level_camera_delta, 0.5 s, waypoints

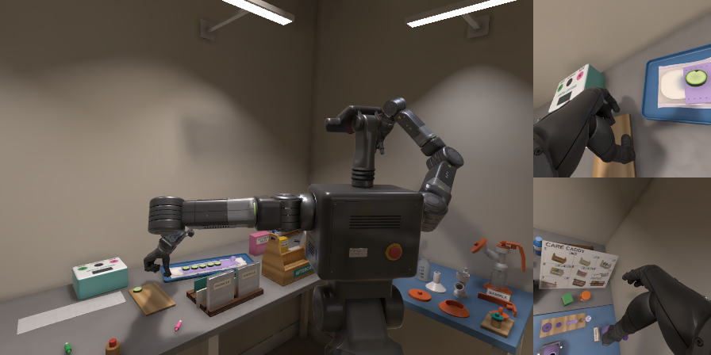R 512 34 1353, 0 100 0, -13 0 99, 96, tips 15 -12 123, 21 106 124, 4 106 125, -13 107 122, -28 104 102. L -410 549 1091, 2 100 0, 86 -2 -51, 27, tips 16 -17 107, 16 -76 107, 6 -43 74, -10 -41 66, -22 -39 59. Base. Camera 597, 0 13 99, 100 -3 0

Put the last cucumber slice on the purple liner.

R500500500t500500500 L429507446501477503499t499500500i500500500m500500500r500500499l501500500 B500500500
